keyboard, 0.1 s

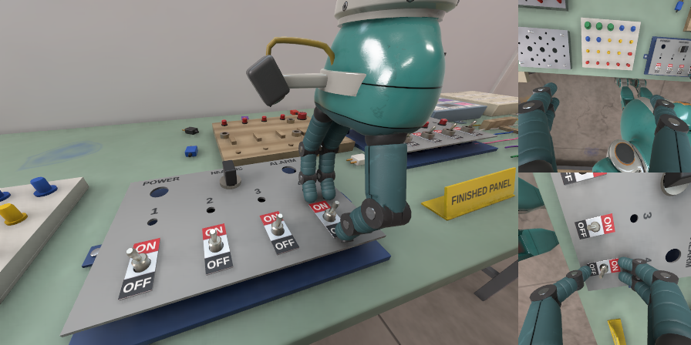R 75 132 141, 0 100 -1, -16 1 99, 37, tips 0 -28 146, 12 26 147, -12 27 147. L -360 -208 4, 0 100 0, 95 0 30, 126, tips 0 75 145, 12 -74 147, -12 -74 147. Base. Head -18 33. Camera 183, 0 55 84, 100 0 0

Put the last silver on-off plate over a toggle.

R> r7
